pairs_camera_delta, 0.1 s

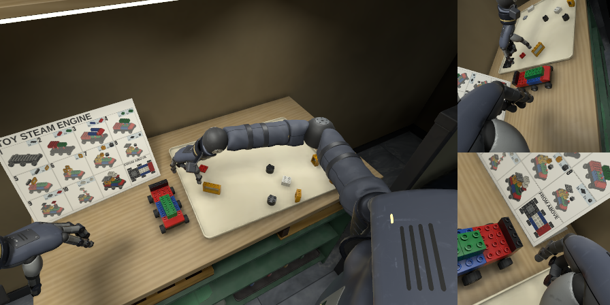R -143 77 937, -3 70 71, -89 -34 30, 58, tips 15 -3 124, 15 97 125, 6 43 74, -10 41 66, -21 39 59. L -335 226 562, -2 71 71, -53 59 -60, 96, tips 15 12 123, 21 -106 124, 4 -106 125, -13 -107 122, -28 -104 102. Base. Camera 818, 2 -71 -71

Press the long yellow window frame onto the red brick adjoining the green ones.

R: position x=+18 y=+1 z=+7 rotation rx=-0.1 ry=-4.7 rz=-4.7 grip=-1 thumb thumb_x=+0 thumb_y=+0 thumb_z=+0 index index_x=+0 index_y=+0 index_z=+0 middle middle_x=+0 middle_y=+0 middle_z=+0 ring ring_x=+0 ring_y=+0 ring_z=-1 little little_x=+0 little_y=+0 little_z=+0 | L: position x=+0 y=+0 z=+0 | base forward=+0 left=+0 turn_left=+0.0
